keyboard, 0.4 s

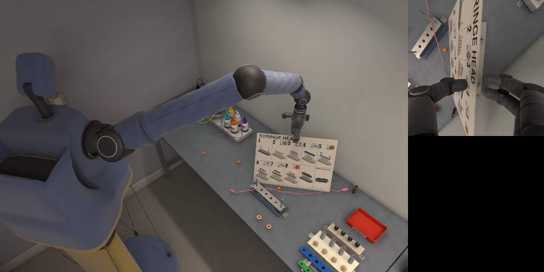R 382 1134 1097, 0 100 0, 25 0 97, 30, tips 0 -27 159, 15 26 160, -15 26 160. Base. Camera 1402, -7 70 71, 99 10 0

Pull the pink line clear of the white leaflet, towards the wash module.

> a2 f20 s9 x1
